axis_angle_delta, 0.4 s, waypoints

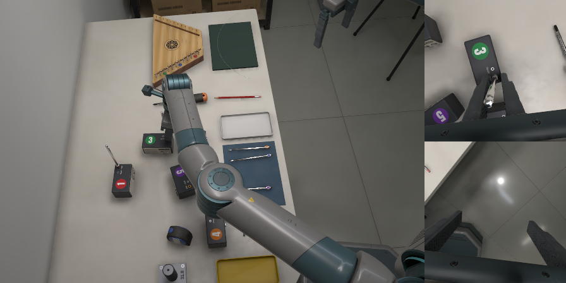R 721 -334 212, 0 0 -100, 0 -100 0, 128. L 850 273 71, 17 15 -97, 67 -75 0, 23. Camera 228 550 1126, 41 -30 -86, -64 -77 -4

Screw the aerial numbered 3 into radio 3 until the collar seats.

right position: 0.0 0.0 0.0
left position: 0.3 -0.2 0.0; rotation: 0.02 0.00 1.00 27.9
